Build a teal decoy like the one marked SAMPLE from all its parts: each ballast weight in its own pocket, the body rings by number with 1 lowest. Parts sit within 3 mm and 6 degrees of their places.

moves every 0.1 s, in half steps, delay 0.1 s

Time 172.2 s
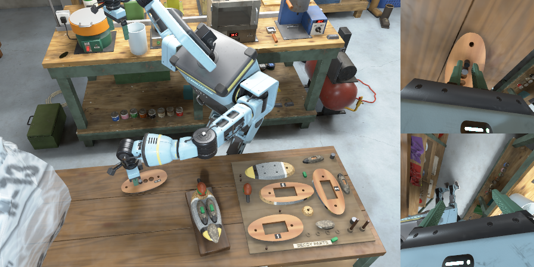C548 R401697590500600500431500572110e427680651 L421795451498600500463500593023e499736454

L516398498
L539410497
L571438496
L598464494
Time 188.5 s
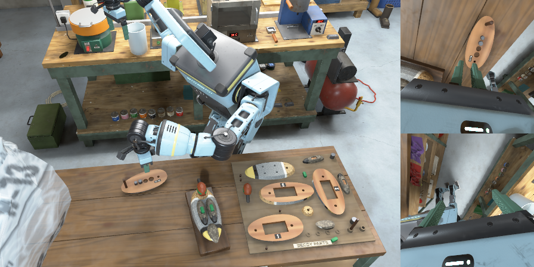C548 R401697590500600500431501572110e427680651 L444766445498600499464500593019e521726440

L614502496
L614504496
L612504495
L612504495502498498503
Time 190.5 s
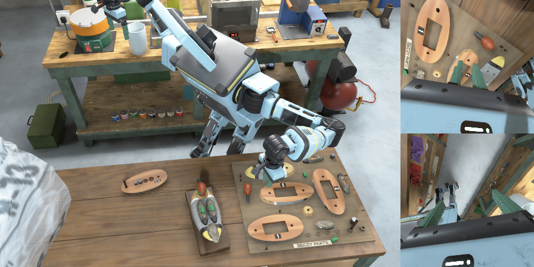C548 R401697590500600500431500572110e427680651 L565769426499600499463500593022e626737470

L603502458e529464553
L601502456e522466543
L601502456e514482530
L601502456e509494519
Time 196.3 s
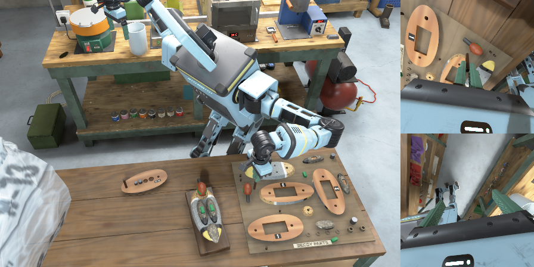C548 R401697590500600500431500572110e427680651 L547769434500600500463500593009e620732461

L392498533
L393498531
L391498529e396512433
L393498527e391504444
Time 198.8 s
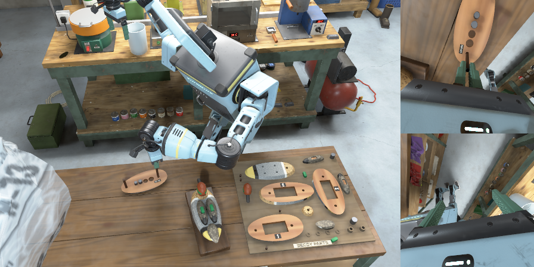C548 R401697590500600500431500572110e427680651 L445781460499600500463500593009e520737440

L500516500
L500514500
L502516500e500500500
L502516500
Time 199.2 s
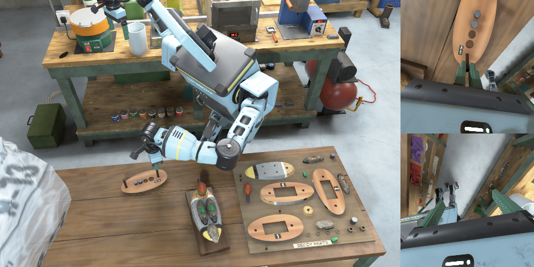C548 R401697590500600500431500572110e427680651 L445784460499600500463500593009e520738440

L500508500500502500500
L500504500
hold
hold
L500504500500500500515
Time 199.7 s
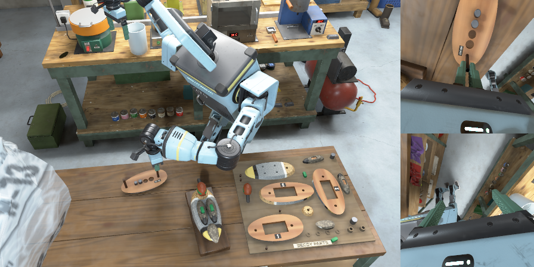C548 R401697590500600500431500572110e427680651 L445785460499600500464500593009e520738440

L500504500500500500510
hold
hold
hold
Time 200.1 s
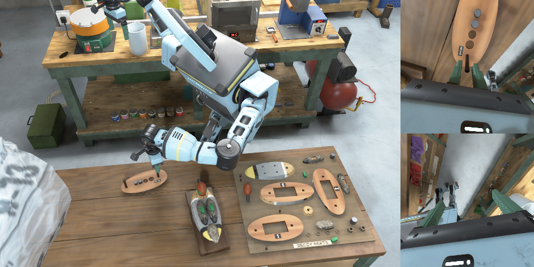C548 R401697590500600500431500572110e427680651 L445786460499600500464500593024e520738440

hold
hold
hold
L500490500
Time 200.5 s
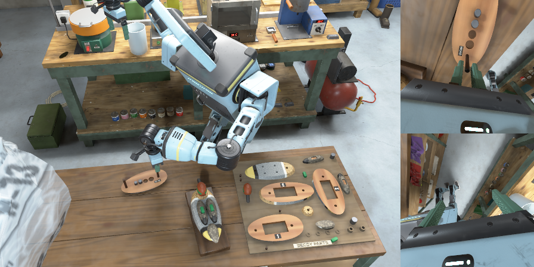C548 R401697590500600500431500572110e427680651 L445786460499600500464500593019e520738440

L500474500
L502452498500498500500
L510436497500496500500
L537442493500492500503
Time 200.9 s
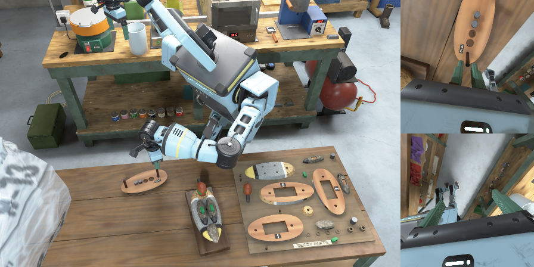C548 R401697590500600500431500572110e427680651 L446776460499600500462500593019e520734439

L577468486500484500500
L603492482500480500500e596498467
L612504479500480500500e603500472
L612508481500482498503e608504479
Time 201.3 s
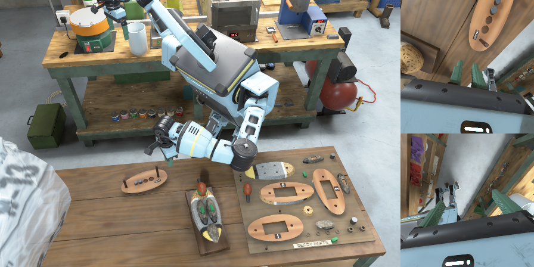C548 R401697589500600500431500572110e427680651 L466773456499600499450500587022e539733433

L610508481500482498500
L610510481500482500500
L612510481500482500500
L612510481502482498504
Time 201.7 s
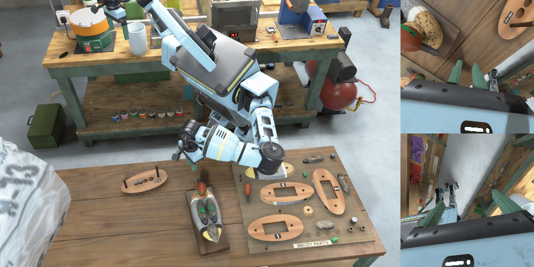C548 R401697590500600500431501572110e427680651 L487774453498600499440500580025e558734431

L612510481502482498500
L608510481500482498500
L608510479500482498500
L608508477500482498504
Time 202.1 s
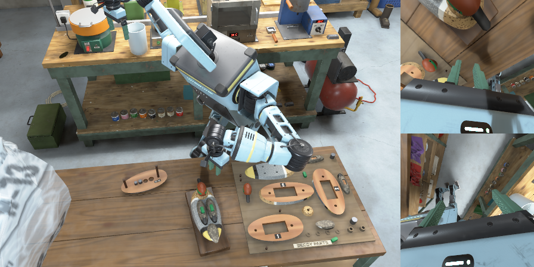C548 R401697590500600500431501572110e427680651 L514777448499600499429500570029e591736439

L608508477500482500500
L609510475500482500500
L609510475500482498500
L609510473500482498500e585498585
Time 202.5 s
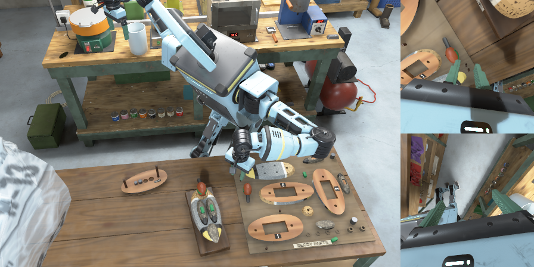C548 R401697590500600500431501572110e427680651 L535779443499600499421499561033e609735451

L607508471500482500500e575504587
L607508469500482500503
L608510467500482498500
L608510467500482498500
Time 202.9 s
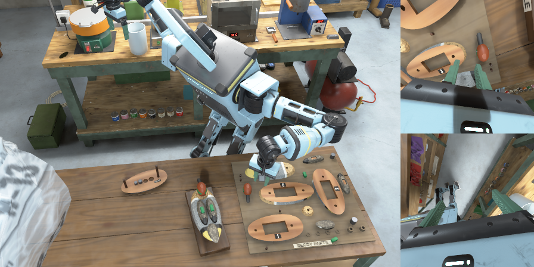C548 R401697590500600500431500572110e427680651 L559781436499600499413499549036e626735470

L604508464500482500500e530500563
L604510464500482500500e523504554
L604510462498482498500e518502545
L605508460498482498500e513496536
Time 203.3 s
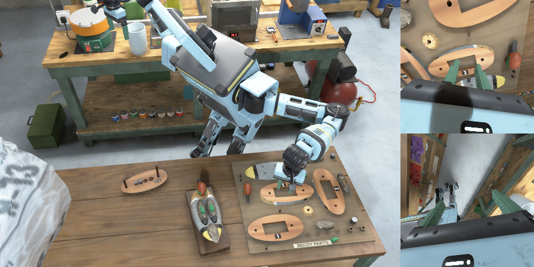C548 R401697590500600500431501572110e427680651 L582783428499600500407499537036e634735485

L603508460500482498500e507498521
L603508460500482500500e506502517
L601510458498482500500e503502508
L601510458498482498500e499500496
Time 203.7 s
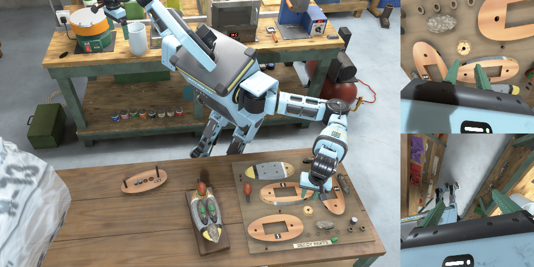C548 R401697590500600500431500572110e427680651 L608785418499600499402499522036e636735491

L601508458500482498500e496500487
L601510458500482500500e493500479
L601510458498482500500e491502475
L599512457498482498500e487502466
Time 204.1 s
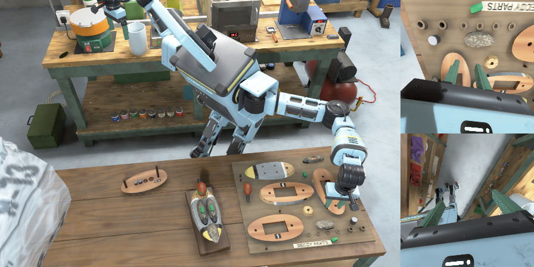C548 R401697590500600500431501572110e427680651 L628787410499600499401499510036e635735488

L592518460500480498500e482504457
L571524468500484498500
L541526480498492498500
L518522488
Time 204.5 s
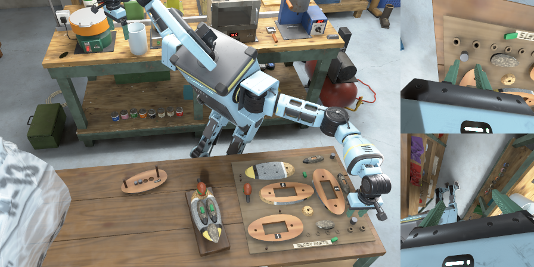C548 R401697589500600500431500572110e427679652 L646793402499600499400499497036e631736478

L505510495
L498504498
L500502498500498500500
L500500498
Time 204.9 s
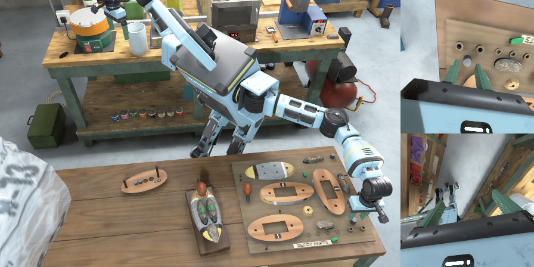C548 R401697590500600500431500572110e427679652 L647794401500600499400500497036e631736478

hold
hold
hold
L500512502
L500522502
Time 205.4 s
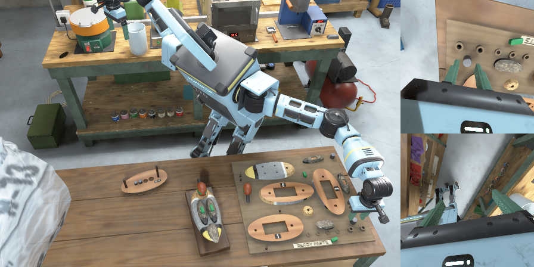C548 R401697590500600500431500572110e427679652 L647794401499600499400499497036e630737477

L500526500
L498524498
L498514500
L500506500
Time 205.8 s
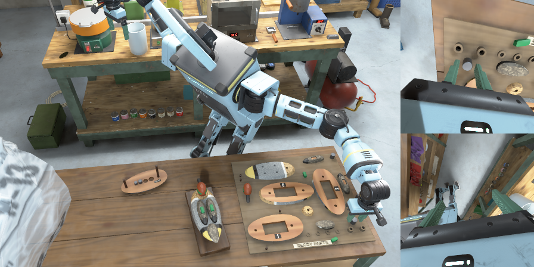C548 R401697590500600500431500572110e427679652 L647800401500600499400499497036e630738477

hold
hold
L500500500500500500479
hold
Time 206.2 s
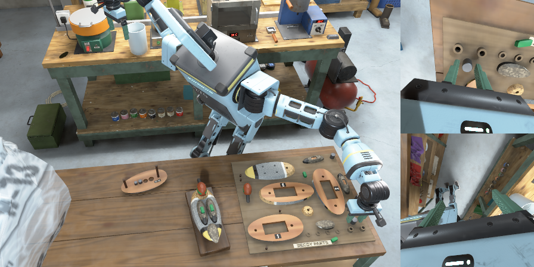C548 R401697590500600500431500572110e427679652 L647800401499600499400499497035e630738477

hold
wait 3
L500500500500500500490
L500496500
L500482500
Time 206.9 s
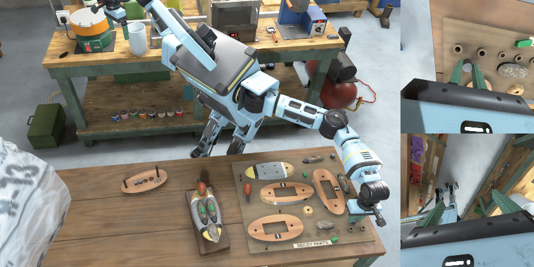C548 R401697590500600500431500572110e427679652 L647800401499600499400499497022e630738477

L496466501500502500500
L472456512500506500500
L444452526500512500500
L422462540500516500500
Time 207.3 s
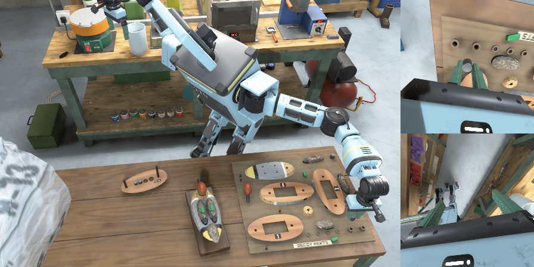C548 R401697589500600500431500572110e427679652 L643792403500600499400500500022e631736479

L409478546500516502500e518500547
L403488547502516502500e513506538
L400488549502516502500e510502532
L400488549502518500500e508498527
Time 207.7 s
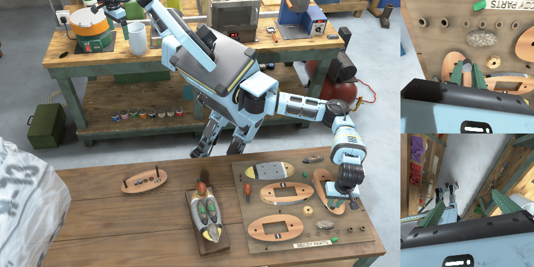C548 R401697590500600500431500572110e427680651 L623787413500600499401500512022e635735490

L400490549502518500500e504500515
L400490549500516502500e501500506
L398490548500516502500e501500504
L398490548502516502500e497502490
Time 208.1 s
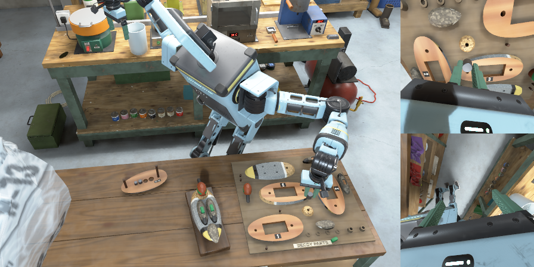C548 R401697590500600500431500572110e427680651 L601785424500600498403500525022e637735494

L400490549502516500500
L399488544502516500500
L397490542502516502500e486500458
L395490540502516502500e479504445
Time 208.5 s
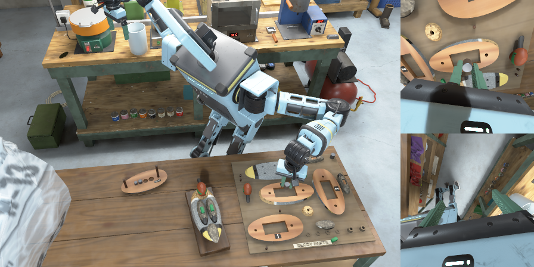C548 R401697590500600500431500572110e427680651 L577782436500600499407500537022e635734488

L396488538500518502500e473506434
L396488536500518500500e463504420
L395490532500516500500
L393490529502516500500
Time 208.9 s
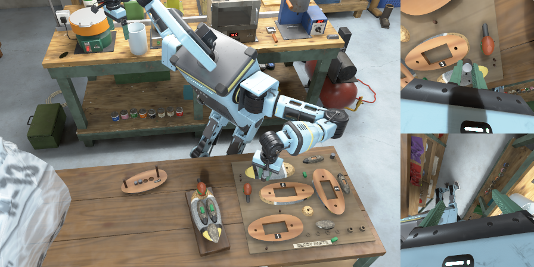C548 R401697590500600500431500572110e427680651 L557780443500600499412500548022e629735476

L393488527502516502500
L393490525500516502500
L394490522500516502500
L392488519500518500500
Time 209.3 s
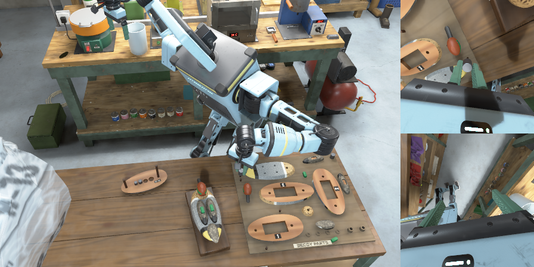C548 R401697590500600500431500572110e427680651 L530778450499600499420500559022e607735449

L391488517500516500500
L391490513500516500500e383496439
L391490511500516502500
L390488509500516502500
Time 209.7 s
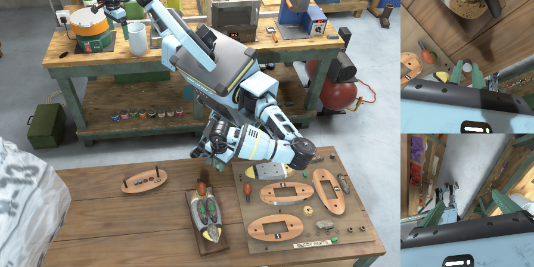C548 R401697590500600500431500572110e427680651 L507775453499600500428500569022e581735435

L390490507500516500500
L390490505500516500500
L392488505500516502500
L390488505500516502500
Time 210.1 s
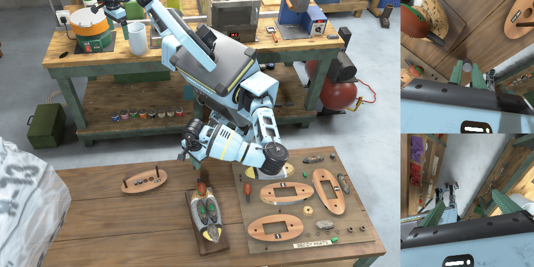C548 R401697590500600500431500572110e427680651 L482773455500600500437500577022e555734431

L390490505500516502500e396488510
L392490505500516502500e397486518
L390488505498518502500e400488524
L393496503498518502500e403492531
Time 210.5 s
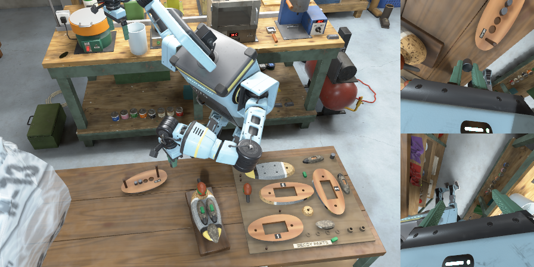C548 R401697590500600500431500572110e427680651 L461771456500600500445500584022e537733434

L396510504500518500500e410498536
L413542502500516500500e425514534
L435574501500514502500e448532525
L464592499500512502500e476544513
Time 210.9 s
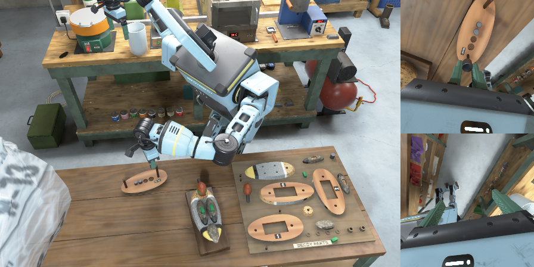C548 R401697590500600500431500572110e427680651 L440776457500600500457500590022e517733441

L488592498500510502500e495544503
L501572496500506502500
L502544498
L502522498500502500500
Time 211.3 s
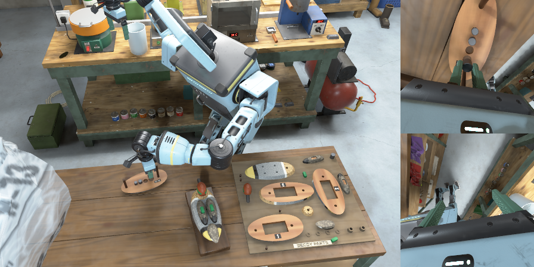C548 R401697590500600500431500572110e427680651 L437794457499600500462500593022e514742443

L500508498
L500502500
hold
hold
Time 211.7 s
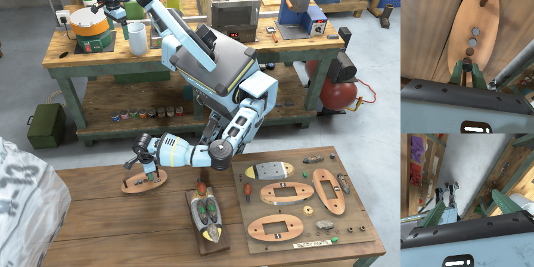C548 R401697590500600500431500572110e427680651 L437796457499600500463500593022e514743443

hold
L500506500
L500512500
L502512500
L502510500
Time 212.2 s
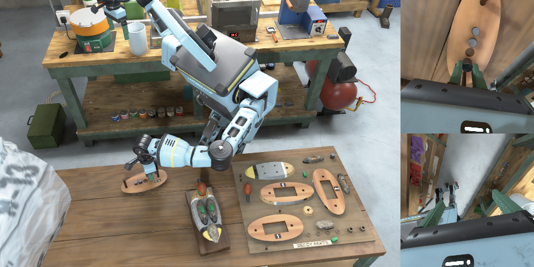C548 R401697590500600500431500572110e427680651 L437798457499600500463500593022e514744443

L500514500
L500516500
hold
L500502500
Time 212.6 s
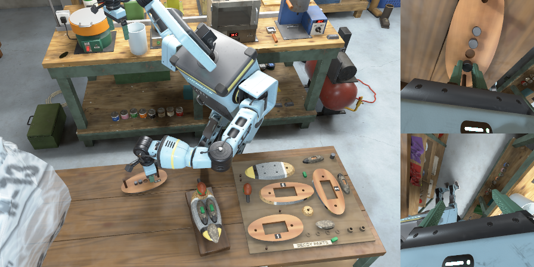C548 R401697590500600500431500572110e427680651 L437800457499600500463500593022e514746443

hold
hold
L500502500500500500514
L500502500500500500510
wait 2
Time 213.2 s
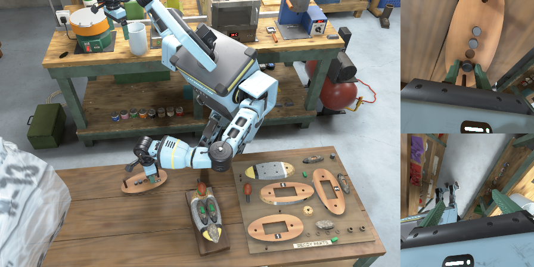C548 R401697590500600500431500572110e427680651 L437800457499600500463500593032e514746443

L500492500
L500476500
L500452500
L500428500500496500500
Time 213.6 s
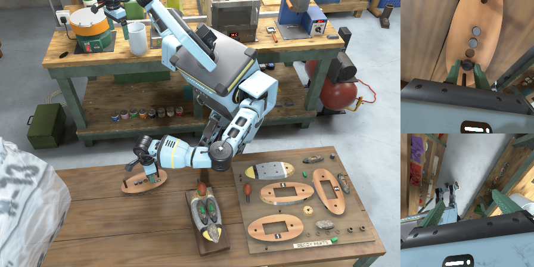C548 R401697590500600500431500572110e427680651 L437798457499600500463500593032e514745443

L503410496500494500500e498452498
L507400493500494500500e505444497
L523408477500490500497
L547432456500486500500
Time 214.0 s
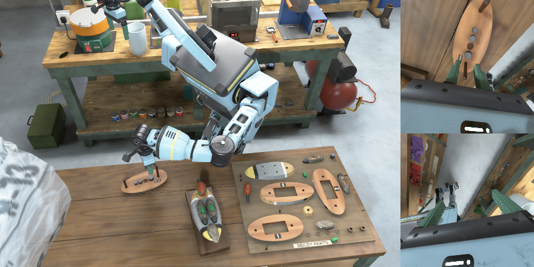C548 R401697590500600500431500572110e427680651 L439777456499600500459500591032e516733442

L565458438500486500500
L574480430500486500500
L575494428500486500497e577498472
L577500428500486498500e578500477
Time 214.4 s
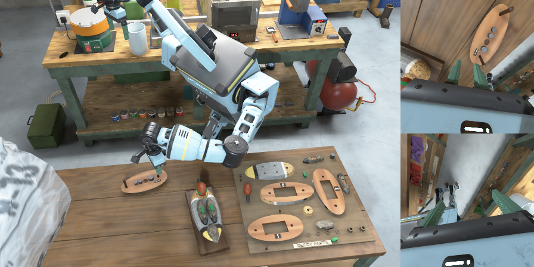C548 R401697590500600500431500572110e427680651 L453769442498600500449499586026e531731435

L576500430500486498500e573502482
L578500430500488498500e575502486
L580498430500488500496
L580500432500486500500
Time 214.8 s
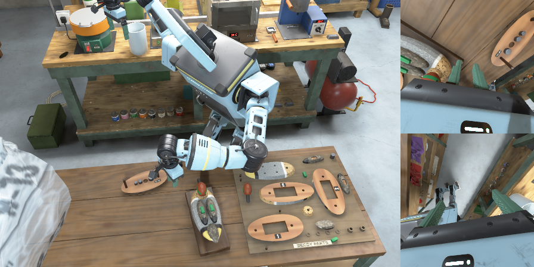C548 R401697590500600500431501572110e427680651 L470769426499600500441500580022e548732432

L580500432500486500500
L584502435500486498500
L586500437500486498500e564500503
L587498441500486500500e568496507
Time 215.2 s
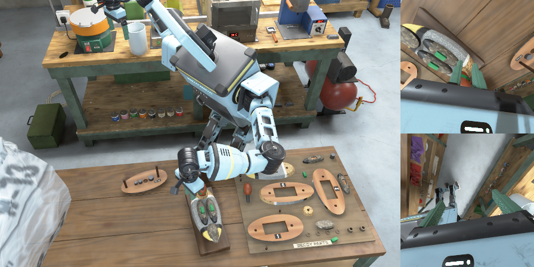C548 R401697590500600500431501572110e427680651 L486769413499600500433499575022e559733432

L589498444500486500500
L591500444500488500500
L592502446500488498500
L592498450498486498500
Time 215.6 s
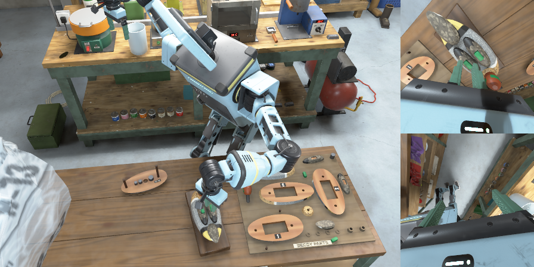C548 R401697590500600500431500572110e427679652 L508769399499600500425499567022e577733434

L593500453498486500500
L593500453500486500500
L593498454500486500500
L595498455500486500500
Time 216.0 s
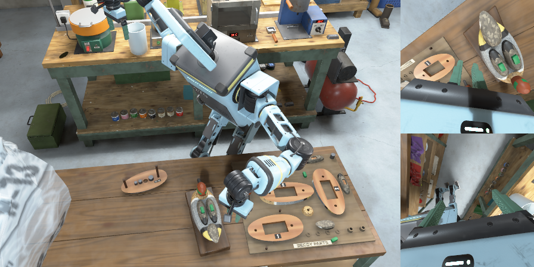C548 R401697590500600500431500572110e427679652 L528769388499600500419499558022e587734438

L595506455500486498500
L593518456500486498500
L580542463498486500500
L561568470498488500500
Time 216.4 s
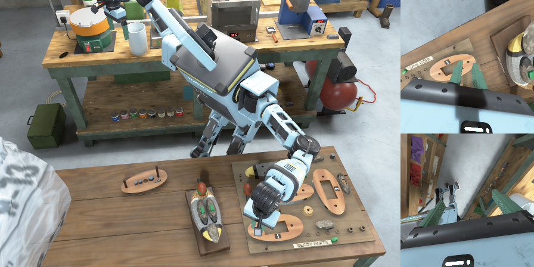C548 R401697590500600500431500572110e427679652 L547770379499600500414499550022e592734440

L539586483500490500500
L517590492500492500500
L505578497498494500500
L500554500
